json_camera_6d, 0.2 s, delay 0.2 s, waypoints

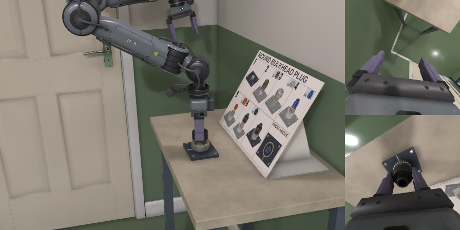R 85 56 1265, 5 93 36, 5 -37 93, 49. L 53 -336 1690, 25 93 28, -88 34 -34, 94. Base. Camera 584, -4 -93 -37
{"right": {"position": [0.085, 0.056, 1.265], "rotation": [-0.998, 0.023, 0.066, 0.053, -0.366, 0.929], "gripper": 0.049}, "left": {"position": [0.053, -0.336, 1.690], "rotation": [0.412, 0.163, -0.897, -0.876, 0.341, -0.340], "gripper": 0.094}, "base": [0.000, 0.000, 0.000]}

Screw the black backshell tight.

{"right": {"position": [0.085, 0.056, 1.266], "rotation": [-0.994, -0.004, 0.109, 0.103, -0.365, 0.925], "gripper": 0.059}, "left": {"position": [0.053, -0.336, 1.690], "rotation": [0.411, 0.163, -0.897, -0.876, 0.341, -0.340], "gripper": 0.094}, "base": [0.000, 0.000, 0.000]}
